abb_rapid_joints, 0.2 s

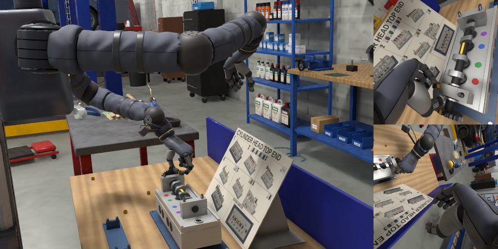R joints 84 26 -75 68 109 -70 -82, 640 -50 1234, 37 12 -92, -38 92 -4, 44, tips 15 17 124, 21 76 126, 4 76 125, -12 77 122, -27 78 110. L joints 34 42 -67 99 43 -43 8, 475 115 925, -1 1 -100, -68 73 1, 2, tips 17 -34 106, 18 -57 108, 6 -44 68, -10 -40 60, -21 -40 54. Torso joints 901. Base. Camera 54 -1274 1452, 30 92 -23, 95 -32 -5
T_ROB_R: MoveAbsJ [84.2,25.5,-75.0,68.0,108.6,-69.8,-82.5], vmax, fine, tool0;
T_ROB_R: g_MoveTo 44.3;
T_ROB_R: Set_thumb [14.7,16.8,124.0];
T_ROB_R: Set_index [21.1,76.4,125.7];
T_ROB_R: Set_middle [3.6,75.9,124.9];
T_ROB_R: Set_ring [-12.2,76.9,121.9];
T_ROB_R: Set_little [-27.1,78.5,109.6];
T_ROB_L: MoveAbsJ [34.4,41.8,-67.2,99.1,43.3,-43.1,8.2], vmax, fine, tool0;
T_ROB_L: g_MoveTo 1.7;
T_ROB_L: Set_thumb [17.4,-33.9,106.1];
T_ROB_L: Set_index [18.4,-57.5,108.0];
T_ROB_L: Set_middle [6.4,-43.6,67.9];
T_ROB_L: Set_ring [-9.6,-39.8,60.1];
T_ROB_L: Set_little [-21.0,-39.9,54.5];
Set_torso [901.1];
Set_base [0.0,0.0,0.0];

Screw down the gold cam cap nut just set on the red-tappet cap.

T_ROB_R: MoveAbsJ [84.2,25.7,-75.0,68.2,108.6,-69.7,-82.3], vmax, fine, tool0;
T_ROB_R: g_MoveTo 44.2;
T_ROB_R: Set_thumb [14.6,16.3,124.0];
T_ROB_R: Set_index [21.1,77.2,125.7];
T_ROB_R: Set_middle [3.6,76.6,125.3];
T_ROB_R: Set_ring [-12.2,76.2,121.9];
T_ROB_R: Set_little [-27.1,78.6,109.6];
T_ROB_L: MoveAbsJ [43.3,42.5,-75.6,92.7,70.3,-39.3,-25.0], vmax, fine, tool0;
T_ROB_L: g_MoveTo 0.0;
T_ROB_L: Set_thumb [17.9,-42.3,101.8];
T_ROB_L: Set_index [20.4,-46.4,102.9];
T_ROB_L: Set_middle [6.4,-43.6,65.3];
T_ROB_L: Set_ring [-9.7,-39.8,58.7];
T_ROB_L: Set_little [-20.9,-40.4,52.7];
Set_base [-0.1,0.1,0.0];
